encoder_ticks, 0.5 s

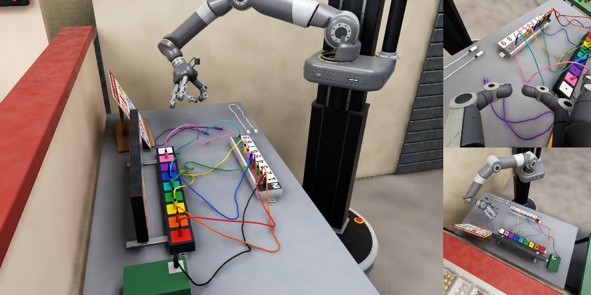R joints 77 68 0 61 -15 111 -117, 280 -502 961, 21 67 -71, 98 -12 18, 16, tips 0 -21 158, 30 125 157, 0 19 161, -30 124 157. Torso joints 878. Base. Camera 1463 364 1535, -74 -47 -48, -53 85 -1
2921,2822,2048,2738,1876,3316,715,16,0,-21,158,30,125,157,0,19,161,-30,124,157,878,0,0,2048

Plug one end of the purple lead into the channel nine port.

2921,2820,2048,2741,1877,3314,716,17,0,-21,158,30,125,157,0,18,160,-30,124,157,878,-17,0,2045
